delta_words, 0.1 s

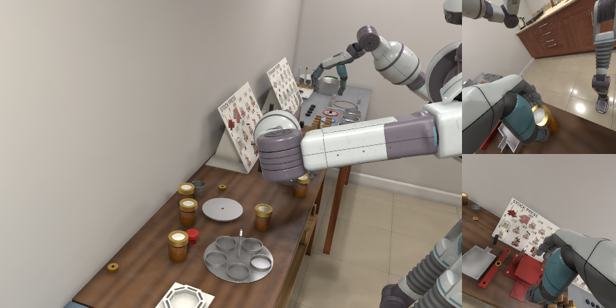R 446 525 1771, 0 100 0, -92 0 38, 80, tips 21 7 153, 34 108 154, 9 108 154. L 326 773 1449, 0 100 0, -85 0 -52, 49, tips 22 -22 153, 34 -91 155, 9 -92 154. Base. Camera 862, 3 43 90, 100 -7 0

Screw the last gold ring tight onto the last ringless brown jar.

R away 1 tipaway 0t500499500i501501500m500500500 L right 2 down 3 tipnear 1 cw 22 close 15t500474495i498513498m500512497 B500500500
